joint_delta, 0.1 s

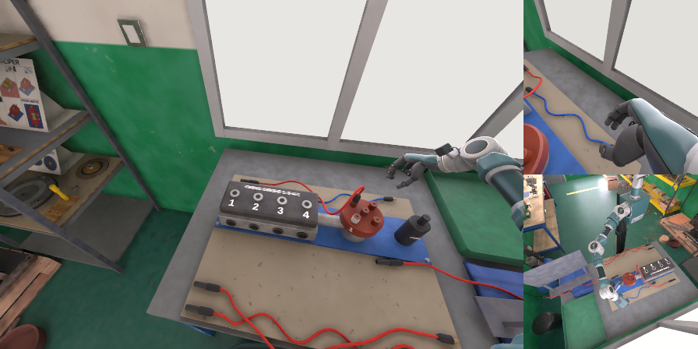R joints 54 63 -51 53 106 -63 -22, 586 -463 151, -13 37 -92, 99 13 -9, 32, tips 15 23 125, 24 70 126, 6 70 126, -10 40 66, -21 39 59. Torso joints 781. Base. Camera 133 -7 682, 67 0 -74, -1 -100 0

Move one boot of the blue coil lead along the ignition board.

R471521475568420601551500t500500500m500500500r500500500l500500500 B500500500
